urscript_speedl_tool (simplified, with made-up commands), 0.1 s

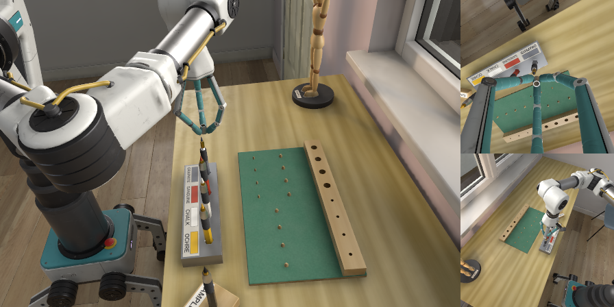R -101 496 676, 0 100 0, 79 0 61, 12, tips 0 -14 199, 11 5 199, -10 5 199. Base. Camera 1411, -5 65 76, 100 8 0

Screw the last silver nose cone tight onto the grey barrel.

speedl(in_tool([0.007, 0.002, 0.002, 0.00, 0.00, 0.00]), a=5)
rq_move(255)
set_thumb([0.000, 0.000, 0.000])
set_index([0.000, 0.000, 0.000])
set_middle([0.000, 0.000, 0.000])
set_base([0.000, 0.000, 0.00])
